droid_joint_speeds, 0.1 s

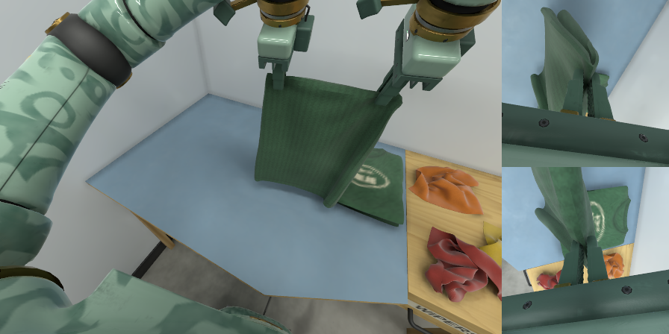R joints 134 28 -106 98 -107 97 -52, 515 -115 1220, 37 -1 -93, 93 -1 37, 7. L joints 106 21 -69 94 131 -137 31, 518 78 1221, 37 0 -93, 93 -1 37, 8. Torso joints 354. Base. Head 17 49. Camera 137 22 1387, 63 19 -75, 29 -96 0

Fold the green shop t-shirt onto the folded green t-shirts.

[0.00, -0.01, 0.00, -0.01, 0.00, 0.00, 0.00, 0.95, -0.01, 0.01, 0.01, 0.00, 0.00, 0.00, -0.01, 0.96, 0.000, 0.005, -0.211, -0.39, 0.00, 0.00]
